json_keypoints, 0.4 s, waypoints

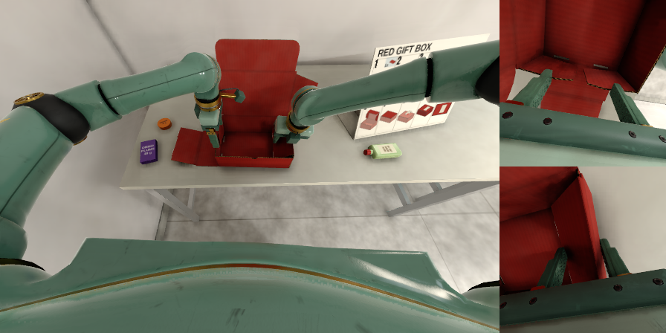R 513 -106 53, 24 12 -96, 1 -99 -12, 51. L 505 125 95, 0 -1 -100, -100 -1 0, 89. Base. Camera 136 2 537, 48 2 -88, 4 -100 0
{"right": {"points": [484.2, -120.4, 168.9, 513.0, -71.2, 57.5, 513.8, -141.5, 49.2]}, "left": {"points": [504.8, 125.9, 215.3, 450.5, 124.8, 95.3, 559.1, 125.7, 95.4]}, "base": [0.0, 0.0, 0.000]}

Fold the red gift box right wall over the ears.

{"right": {"points": [484.9, -102.9, 154.1, 516.5, -66.6, 38.8, 516.7, -136.5, 38.0]}, "left": {"points": [501.3, 126.3, 200.9, 447.4, 125.4, 80.4, 557.1, 126.5, 81.3]}, "base": [-0.1, 0.0, 0.000]}
